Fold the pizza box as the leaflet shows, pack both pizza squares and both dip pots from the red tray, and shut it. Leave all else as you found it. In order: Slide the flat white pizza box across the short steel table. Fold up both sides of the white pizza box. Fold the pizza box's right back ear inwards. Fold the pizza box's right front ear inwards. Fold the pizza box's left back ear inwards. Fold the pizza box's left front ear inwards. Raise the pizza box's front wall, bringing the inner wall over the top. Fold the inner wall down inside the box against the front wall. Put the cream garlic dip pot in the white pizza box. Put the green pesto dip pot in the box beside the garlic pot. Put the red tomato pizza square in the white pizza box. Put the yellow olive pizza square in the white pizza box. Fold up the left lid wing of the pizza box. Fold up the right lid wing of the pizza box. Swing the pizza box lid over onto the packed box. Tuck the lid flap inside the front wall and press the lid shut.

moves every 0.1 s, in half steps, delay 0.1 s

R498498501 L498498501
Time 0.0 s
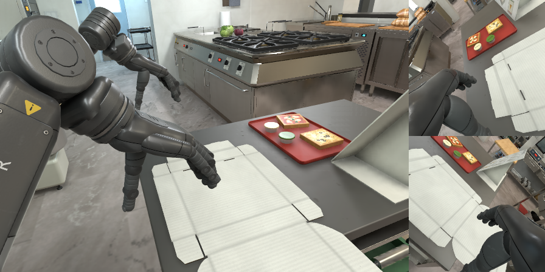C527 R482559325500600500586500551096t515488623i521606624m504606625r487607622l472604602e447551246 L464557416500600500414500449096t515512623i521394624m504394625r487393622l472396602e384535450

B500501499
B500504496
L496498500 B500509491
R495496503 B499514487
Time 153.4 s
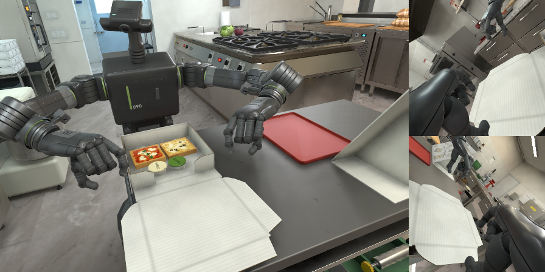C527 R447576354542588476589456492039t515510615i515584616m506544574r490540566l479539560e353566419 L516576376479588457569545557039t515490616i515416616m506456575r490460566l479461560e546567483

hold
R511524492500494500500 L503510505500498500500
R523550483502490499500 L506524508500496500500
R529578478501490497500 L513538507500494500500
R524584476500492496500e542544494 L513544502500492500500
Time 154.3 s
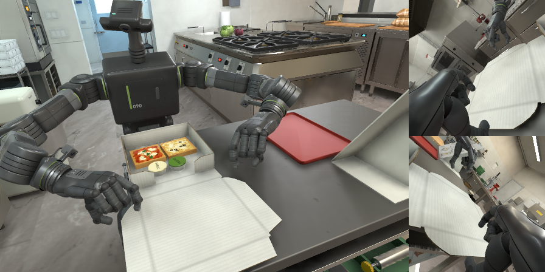C527 R452596348546587480588453497039t515510615i515584616m506544574r490540566l479539560e363577417 L519587376482588456566544561039t515490616i515416616m506456575r490460566l479461560e548572485

R519528501 L502542490
R528512510 L502538492
R536498517 L501534493
R534492516 L502528495e493510490
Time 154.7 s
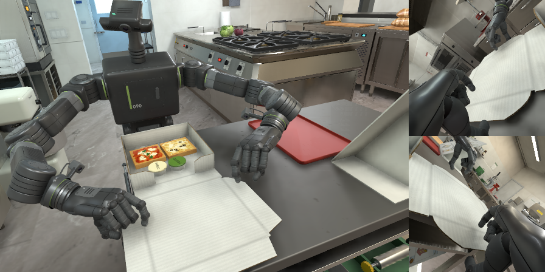C527 R456604348547586481587452497039t515510615i515584616m506544574r490540566l479539560e367581417 L520597374482588456565544561039t515490616i515416616m506456575r490460566l479461560e546578484

R522484511 L500522496
R508476507e504484495 L500518496
hold
R499486503
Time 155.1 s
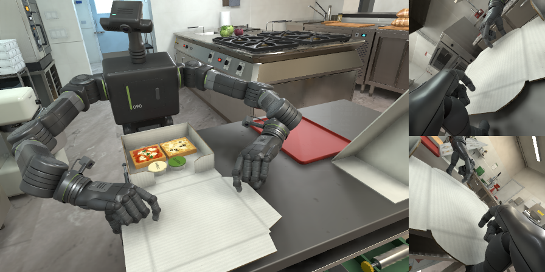C527 R460602350547586481588452497039t515510615i515584616m506544574r490540566l479539560e368580417 L520601372482588456565544561039t515490616i515416616m506456575r490460566l479461560e546579483

hold
hold
hold
L485498497
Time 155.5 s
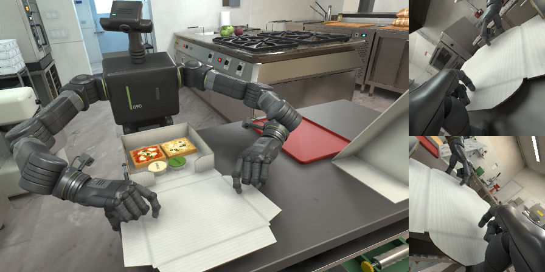C527 R460601350547586481588452497039t515510615i515584616m506544574r490540566l479539560e368579416 L520601372482588456565544561039t515490616i515416616m506456575r490460566l479461560e546579483

R496498502 L470498491
R491506500 L458498489
R482512496t501499500 L462496488
R471512493 L474496494
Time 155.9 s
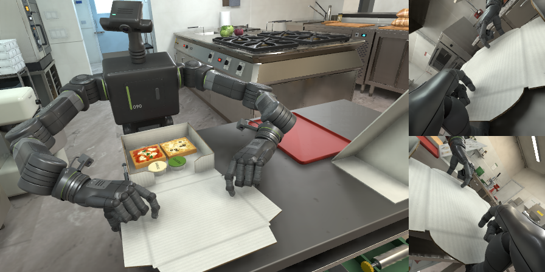C527 R460601349547586481588452497039t515510615i515584616m506544574r490540566l479539560e368579416 L515602370482588456565544561039t515490616i515416616m506456575r490460566l479461560e544579482

R468504490498502501500 L487498498501500497500
R477498494495500512500 L496500500505498488500
R494498501489500526500t500501500 L494500501509496479500
R507500505488500536500 L493500499511496474500
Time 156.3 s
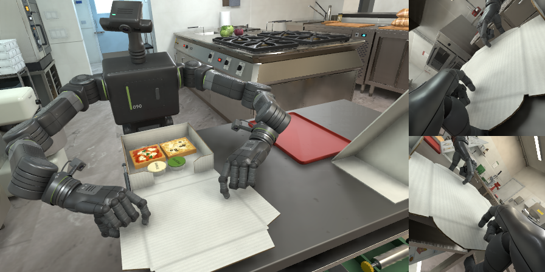C527 R455603347543588479589455498040t515509615i515584616m506544574r490540566l479539560e366580417 L513602369486589458567540563039t515490616i515416616m506456575r490460566l479461560e543578480

R513506507485500540500 L493500499512496471500
R513508507485500540500 L495498498508496480500e487468484
R508508507486500537500
R506504506490500524500
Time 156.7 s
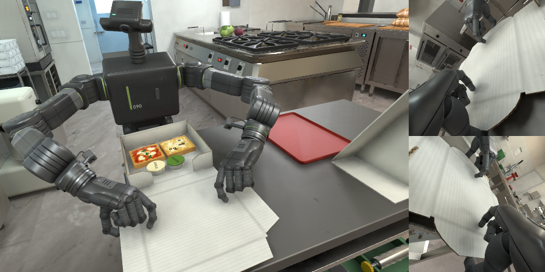C527 R456605348521593470598479501040t515509615i515584616m506544574r490540566l479539560e369573416 L512603369501593463570526566040t515491616i515415616m506456575r490460566l479461560e542572478

R506500506495500512500t499500500 L499496503501500497500i500503496
L498500501504498491500t500497500i500504500m500500499r500500499
L497504499507496483500t500493499i500507500m500500497r500500497l500500498
R499498503t500501500 L496508500508494477500t501488499i501509501l501500497
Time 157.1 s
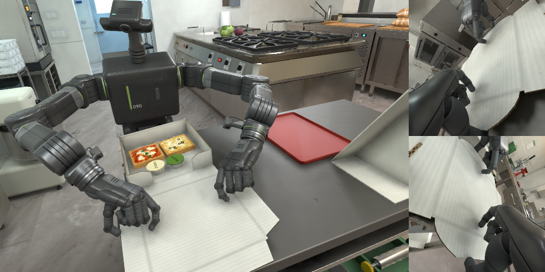C527 R456605348513594467599487501040t514509616i515584616m506544574r490540566l479539560e371569415 L513603369504593464570523567038t515491616i515418615m506456574r490460566l479461560e541570477

L496508500510494476500m500500497r500500497
Rt501501500 L496510502512494476500t501490498i501508498m500500497r500500497l501499497
L498510501512494476500i501507499m500500497r500500497
L498510501511494474500m500500497r500500497l500500498
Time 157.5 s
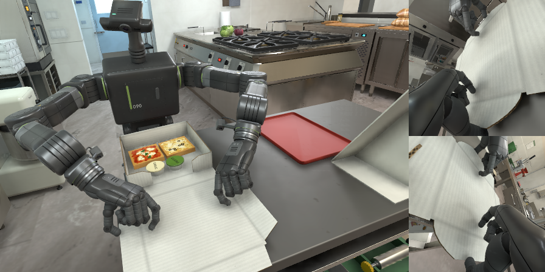C527 R456605348513594467599487502040t514509616i515584616m506544574r490540566l479539560e372569415 L513604369518594470570509571030t515484615i515423614m506456570r490460562l479460556e539566475

L498508501511494474500m500500497r500500497l500500498
L496506500512492471500
Rt502501500 L495506498513492468500t500496500m500500497r500499497l500499498
L492506498515492465500t500496499i501503499m500500497l500499498e450470465
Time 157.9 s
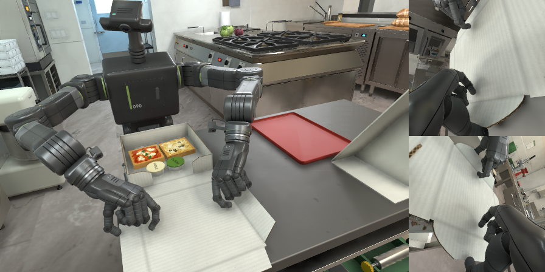C527 R456605348513594467599487502039t514509616i515584616m506544574r490540566l479539560e372569415 L513605368534591476568495574026t516482614i516425613m506456567r491460559l479460553e535562472

Rt502501499 L487506498515496465500t500495497i501503498
L486506499514498470500m500499498r499499499l500499499
L484504500511500478500
Rt502500500 L481502499508500485500t501491492i501503496m500499499r499499499l500499499
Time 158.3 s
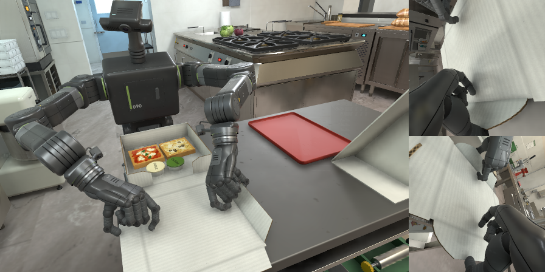C527 R456605348513594467599487502039t515510615i515584616m506544574r490540566l479539560e372569415 L512605368551584483563477574026t516483613i516429610m506455563r490459557l478459552e528557467

L476500497t501493492i501501496r500498499
L473496496503500501500t500494494i500499498m500500501r500499500
L470488495497500511500t500496497m500501502r500500502l501501502
Rt502504499 L472486494493496522500i499497501m500501504r500501503l501501503
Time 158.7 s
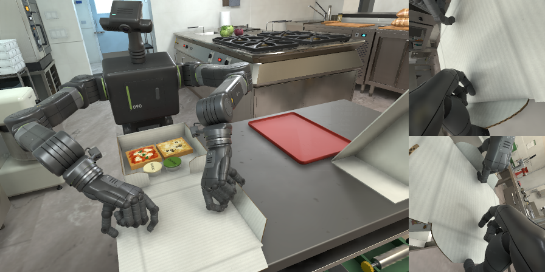C527 R455605347512594467599487501043t514506616i515584616m506544574r490540566l479539560e371569415 L510605367554583485562474574024t516482608i517430606m506455563r490457556l478458551e524556465

Rt502506499 L478488496488490529500t501498498i499497501m500501504r500501504l501501503
Rt503508498 L479488495487486532500t502499499i500497501m500502508r500502508l501502507
Rt503509498 L482490496486484533500t501501498i500496500m500501507
Rt503510498 L482492496491486525500m500500506e507504505
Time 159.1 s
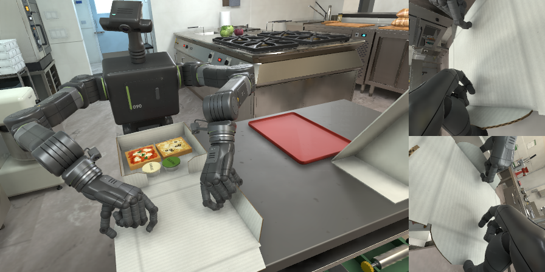C527 R455605347512594467599488501044t514504616i515584616m506544574r490540566l479539560e371569415 L508603366540590482560490579026t514483608i517426608m506457570r490459563l479461557e527558466

Rt503510497 L486496499494492514500l500500501
Rt503510497 Lt504498497
Lt505497497
Rt503510496 Lt506496497
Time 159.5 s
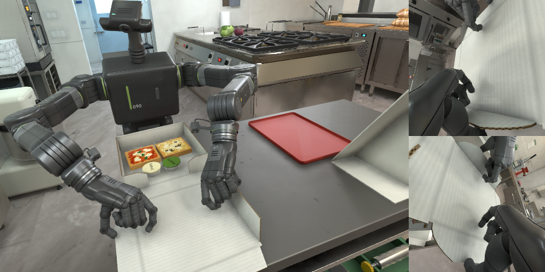C527 R455605347512594467599488501041t514508616i515584616m506544574r490540566l479539560e371569415 L507603365533592480557498582029t513485607i517424607m506457575r490460566l479461559e530558468

R499498503500500500500 L501498502
Rt504508496 Lt505498498
Lt504498498
Rt503504498
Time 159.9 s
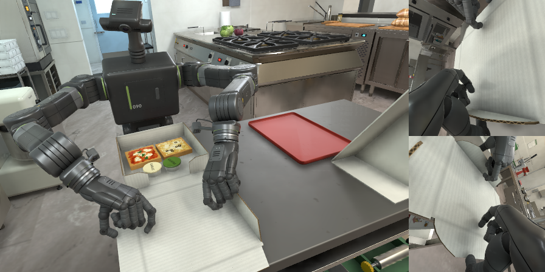C527 R454606347512594467599488502036t515513614i515584616m506544574r490540566l479539560e371569415 L508603365533592480557498582026t518482606i517424607m506457575r490460566l479461559e530559468

L492496502
R511494508t503503499 L490496503500500500500t501499498
R517494511501500497500t503503500 L483494502501500497500
R524492515502500495500t503503500 L479492502t500500499
R521494514 L477492499498496505500
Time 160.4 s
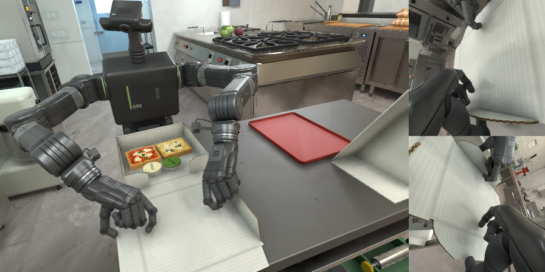C527 R455605347512594467599487501041t514508615i515584616m506544574r490540566l479539560e371570415 L507603365534592480557496582026t516482606i517424607m506457575r490460566l479461559e530558468

L478496498495490512500
Rt505508499 L479500495493484517500t503499498
L478500493492482518500
Rt506510498 L478504493490480524500
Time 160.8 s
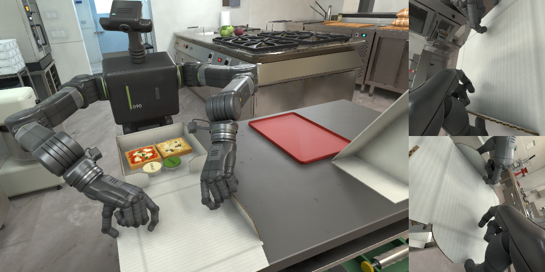C527 R456605348513594467599487501043t513506616i515584616m506544574r490540566l479539560e372570415 L506603365529594480551502586028t514484607i517424607m506457575r490460566l479461559e530559468

L478508493488480524500t505498497
Rt506511497 L479514495492486518500t507497497
Rt506512496 L480522497m500500499
Rt507512496 Lt510495496m500501499
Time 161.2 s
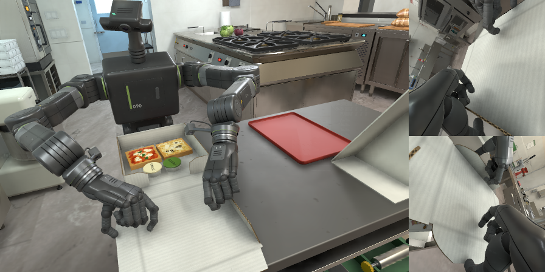C527 R455605348513594467599487501042t513507617i515584616m506544574r490540566l479539560e371570415 L505603364521595477541513590030t510485607i517424607m506456575r490460566l479461559e532560470

Rt507512495 L482518496500498504500
L485506497t512495496
Rt507512495 L487494498t512494496
R519494510501500497500t507512495 L496484500t513494496m500503499
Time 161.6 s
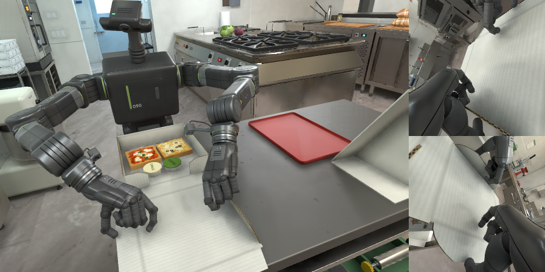C527 R455606347513594467599487501041t514508616i515584616m506544574r490540566l479539560e372570415 L505603364521595478541512591030t510484607i517424607m506455575r490460566l479461559e532561469

Rt507512495 L503478505t514494495
Rt507512495 L513476511t514494494e513488511
Rt507512495 L515482515498502501500m500502499
L509496513504510491500
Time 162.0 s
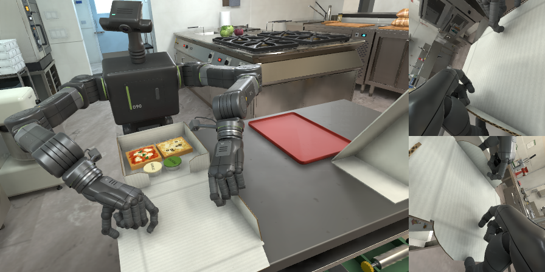C527 R455606347513594467599487501040t515509615i515584616m506544574r490540566l479539560e371570415 L509601365521595478541512590026t516482607i517424607m506457574r490460566l479461559e534560471

L501506511508518482500m500501500
L496512509510524476500t507498495
R509494509502500495500t504508497 L493518508510526476500t505499495
R503490505507500483500 L489526508507530483500t503499496m500500501
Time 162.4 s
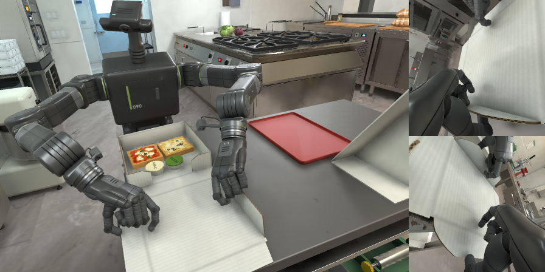C527 R456605348513594467599487501036t517512613i515584616m506544574r490540566l479539560e372570415 L512602367530593479553502585023t522479605i517424607m506458573r490460566l479461559e535559472

R497488504511500469500t503507499 L485528506504528491500t501500497
R494488501515502460500t503506499 L481524503502520499500t499501497m500499501
R494490501514502463500t502505500 L482518500t499504499
R498494501510500476500t503505500 L484516500t499505499r500500502
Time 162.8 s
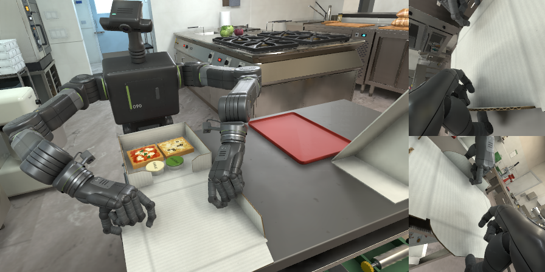C527 R456604348530592474595469500036t516512613i515584616m506544574r490540566l479539560e369574416 L511605368532592476565497576022t522478604i517424607m506458574r490460564l479461559e534561471

R501496502503500489500t503504501 Lt499505499m500499500
Rt503503501 Lt498504499r500500503
Rt502503501 Lt500504498r500500504
Rt502502501 Lt499504498
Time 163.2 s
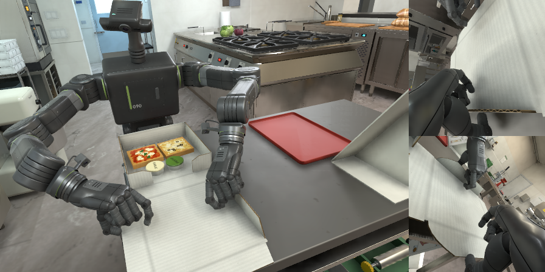C527 R455603348537590476593462499036t516513614i515584616m506544574r490540566l479539560e367578416 L509605367532592476566497575025t520481606i517424607m506457574r490460564l479461559e533562470

Rt501501501 Lt499504498
R501498502501500497500 L496514505t498504498r500500505
R489494501505498488500t501500501 L492520511502498499500t497504498
R478496498508498480500 L490524515t497504498
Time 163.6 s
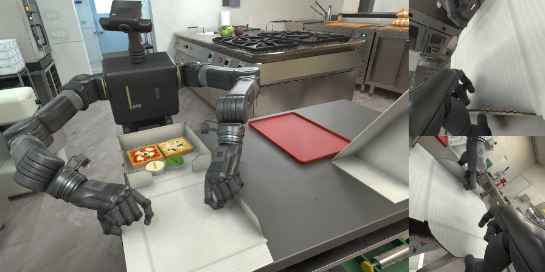C527 R455603348537590476592461499037t516512615i515584616m506544574r490540566l479539560e367578416 L509605367532592476566497576027t519482606i517424607m506456574r490460564l479461559e533562470

R480508497508498480500t500499500 L490528515504498500500r501500505
R493520499504500486500t499497500 L493524508503498501500t499503498r501500503
R513516507t498497500 Li500499502r500500499
R524506512e511500499
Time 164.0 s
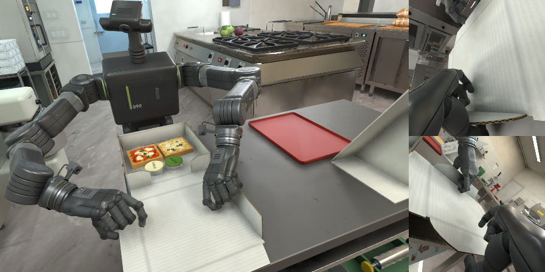C527 R453605348547586481587452498038t516511616i515584616m506544574r490540566l479539560e366583417 L508607368532592477564497577028t515483607i516424605m506456574r491460569l479461559e534562470

R533496514 Lt501502498i500499503r499500498
R530492514500500500500 Li499499503r500500498
R520482512
R510474506499500503500 Li499498504
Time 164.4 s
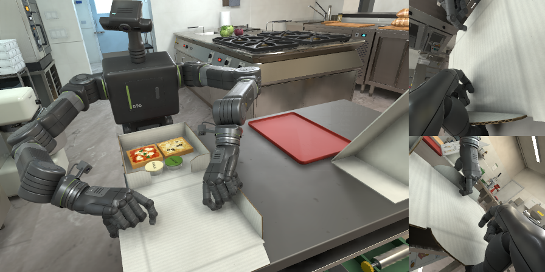C527 R459605350547586481587451498041t514508616i515584616m506544574r490540566l479539560e367583417 L508607368532592477564498577028t515483607i516424606m506456574r490460567l479461559e534562471

R506474503494502514500 Lt502502498
R511484503490504528500t501502499
R512488505488504536500t501503499 Lt502501498
R512492505488506538500t501502500i500497496 Li499496504
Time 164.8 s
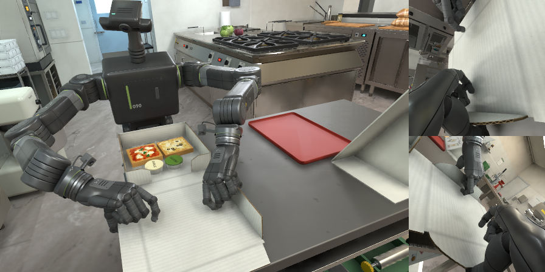C527 R459603350537590477592461498041t514508616i515584616m506544574r490540566l479539560e368579417 L508607368531592476564498577027t516484607i516425607m506456574r490460566l479461559e534562471

R512494505489506535500t501506500i501495500
R512500505491506530500t501512499i501491500m500500497r500500497l500500498
R509502504491506525500t502518498i502488500l500500497 Li499495504
R512504505491506525500t502518497i501488498m500500497r500500497l501500497e523466497
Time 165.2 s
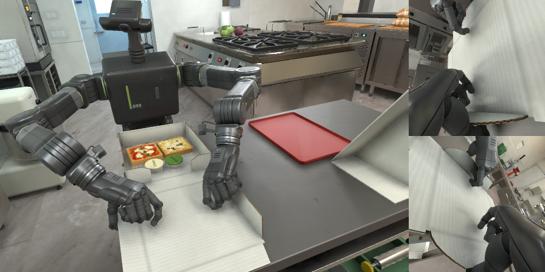C527 R459604349518594470598481497036t514509615i516577616m506544572r490540564l479539559e371571416 L508607368531592476564498577027t516484607i516425607m506456574r490460566l479461559e534562471

R512502505491506525500t503525495i502483495m500500497r500500497l501501497 Lt501500497i499494504
R514500504491504525500t503526494i502485495m500500497r500500497 Li499494504
R514498504490504524500t503525492i502487493m500500497r500500497l500500498
R514502506491506525500t502500493i498513497m500500505r500499503l500500502 Lt501501498i499493504
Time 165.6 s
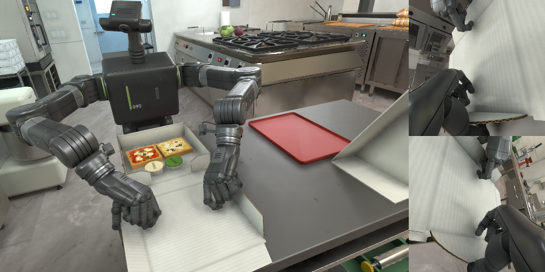C527 R458606349502593464600495494013t513523613i518559610m506544569r490540561l479540555e374566415 L508607368532592476564498577027t516483606i516425607m506456574r490460566l479461559e534562471

R518500508490508528500t503493492i498518498
R521498509487508532500t503492493i498518500l500500503
R522494511486506533500t503497494i499511501r500500502
R523494513486504533500t503499494i499509502l500500502 Li499492504
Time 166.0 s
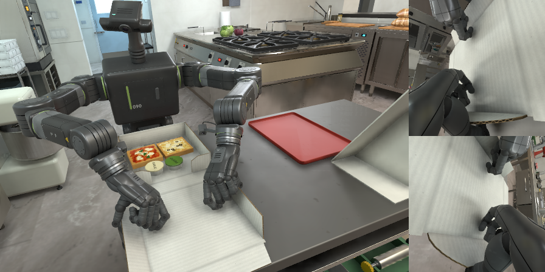C527 R459606348482589457598514489026t515516607i517571606m506544574r490539564l479540558e381561415 L508607369531592476564498577027t516483606i516425607m506456574r490460566l479461559e534562471

R524494515490502528500t502499494i499509502r500501501
R524496515492502523500i499509503r500501501l500500501
R525496516i498509503l500499501 Li499492504
R527494517498500508500 Li499491504
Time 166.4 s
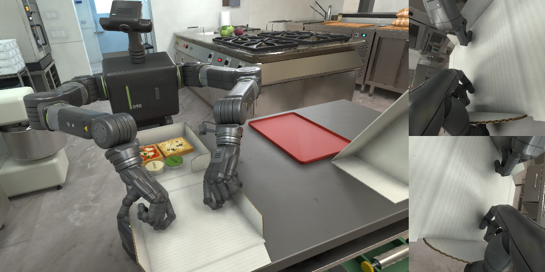C527 R460605349471583453596526487027t516518606i516575606m506544574r491540565l479540559e387558416 L508607369531592476564498577027t516483606i516425607m506456574r490460566l479461559e534562471

R529492516502500499500
R529490516504502491500
R525488514508506480500t501500497i500501500e498498501
R519486510510512472500t500503499i501494499m500500499r500500499l500500499 Li499490504
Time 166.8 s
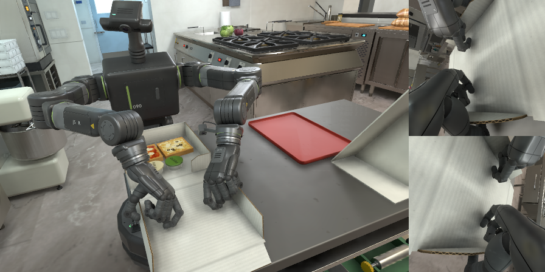C527 R464604350473585454596523487030t516518606i515582609m506544574r491540566l479539560e390558416 L508607369531592476564498576027t516483606i516425607m506456574r490460566l479461559e534562471

R518484508512514467500t500506499i501491498m500500497r500500497l501500497
R517488507512516467500i501492498
R519492506510516472500t501500499i500501500m500500501r500500502l500500501
R519496506508516477500i500503501m500500503r500500502l500500502
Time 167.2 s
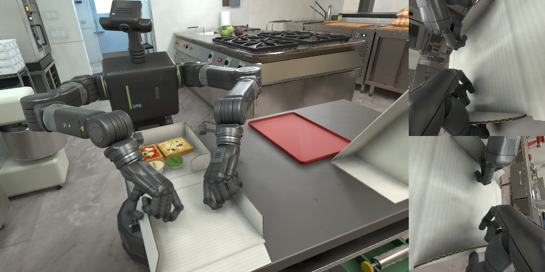C527 R466603351487592462598505479026t514517608i517573607m506544571r491540563l479539557e385559416 L508607369531592476564498577027t516483606i516424607m506456574r490460566l479461559e534562471

R520500508506516481500t504501498 Li499490504
R519502506506518481500r499500501
R519506506508520477500t506504497 Li498489504
R515512503510522476500
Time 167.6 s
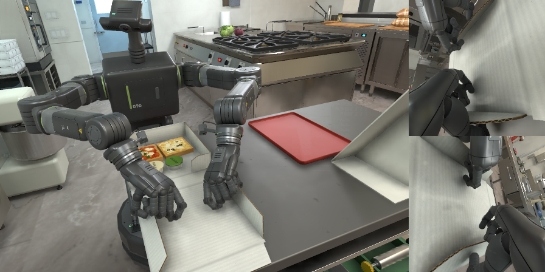C527 R469602352495594467595494469029t513516607i516577608m506544574r490540566l479539559e383560416 L508607369531592476564498577027t516483606i516424607m506456574r490460566l479461559e534562471

R511520503507516483500t506502498
R505524502
R501520502
R498508501t502498500
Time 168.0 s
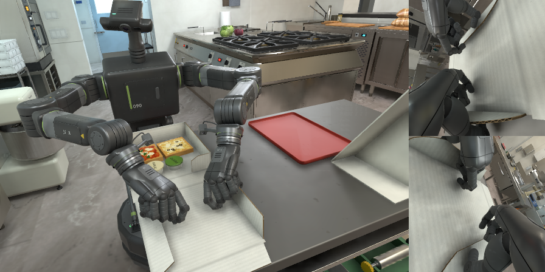C527 R471605352501596470591487461025t518520605i517577608m506544574r490540566l479539559e382563415 L508607369531592476564498576027t516482606i516423607m506456574r490460566l479461559e534562471

R498492501t502497500
R495480498e498486501 L496516502504496498500t501502499i499490505
R486472496t501496501e494482501 L505504502504486498500
R477474492 L517488502502474504500
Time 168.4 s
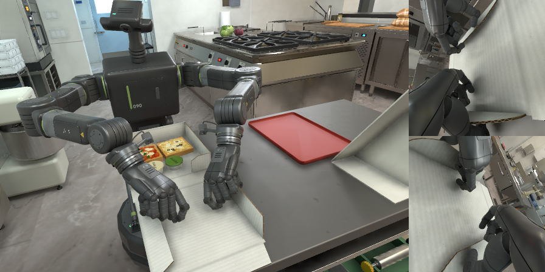C527 R471603352501596470591487461026t518519606i517577608m506544574r490540566l479539559e382562415 L508607369531592476564498577028t516483606i516423607m506456574r490460566l479461559e534562471

R467480488t499497500 L522468502498468510500i499491504
R460484485t499498500 L521454500494470519500i499496501e512476514
R456472485 L513446502488472524500i501506498e517482516
R455462488t499499500 L508456502488474524500i501509496e515488515
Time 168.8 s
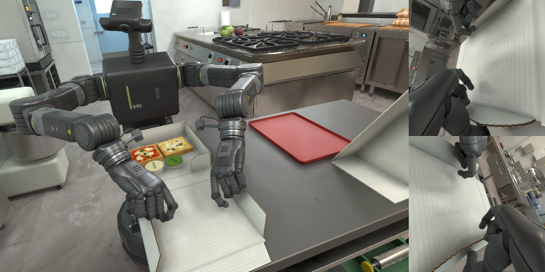C527 R464599349501596471591487461029t517516607i517577608m506544574r490540566l479539559e376560415 L512600369525595479546507588032t517483607i515415611m506456574r490460566l479461559e537558474

R469470494 L502476504493484517500t499501498i501508496
Rt499501500
hold
hold
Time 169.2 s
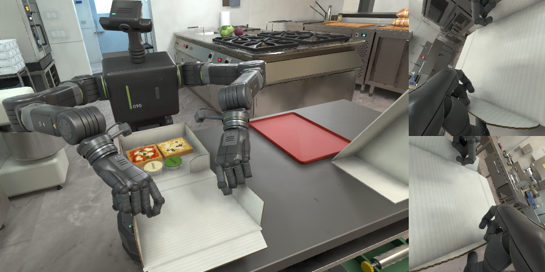C527 R460595348501596470591487461028t517516607i517577608m506544574r490540566l479539559e374558416 L512597369519596478539513591027t516482606i516423607m506456574r490460566l479461559e538557475

hold
L499498503
R496494502501502497500 Lt499502499
R494474501504508495500
R491456500510514493500
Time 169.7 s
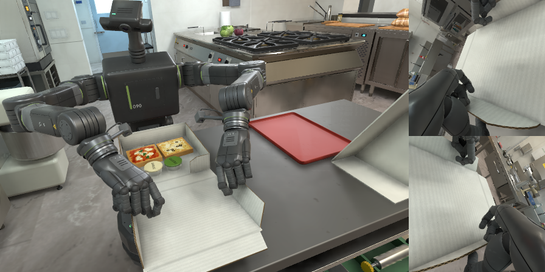C527 R460595348502596471591486460028t516517607i517577608m506544574r490540566l479539559e374558416 L512597369519596478539513591027t516482606i516423607m506456574r490460566l479461559e538557475

R488454502515522490500
R484472504520526487500 Lt500501499
R481486503522530486500
R480494501521530484500
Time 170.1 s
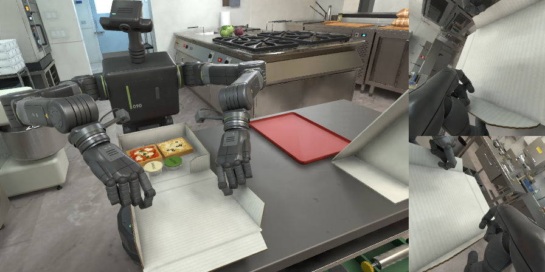C527 R458588348505598480583485446028t516517607i517577608m506544574r490540566l479539559e373556416 L512597369519596478539513591028t515483606i516423607m506456574r490460566l479461559e538557475

R482500500521530484500 Lt501500500
R483502502521530484500e491496500
R481506503522530486500
R481506503522532486500
